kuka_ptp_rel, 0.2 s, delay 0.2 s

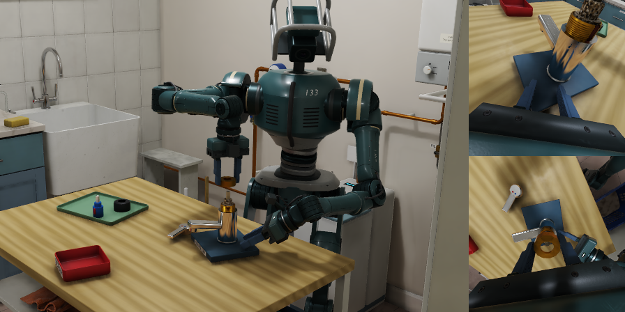R joints 97 29 -89 89 -84 95 -158, 490 -113 204, 0 -1 -100, -63 78 -1, 47. L joints 36 10 -35 74 -104 67 -61, 522 -44 36, 8 -84 -54, -100 -9 0, 40. Torso joints 429. Base. Camera 2095 343 753, -93 -25 -28, -27 96 2

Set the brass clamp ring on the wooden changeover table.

R: PTP_REL {A1 -0.31, A2 3.65, A3 -0.63, A4 6.00, A5 0.02, A6 -1.04, A7 10.04}
R: GRIP(36.9)
L: PTP_REL {A1 -0.03, A2 -0.01, A3 0.00, A4 -0.06, A5 0.01, A6 -0.04, A7 -0.09}
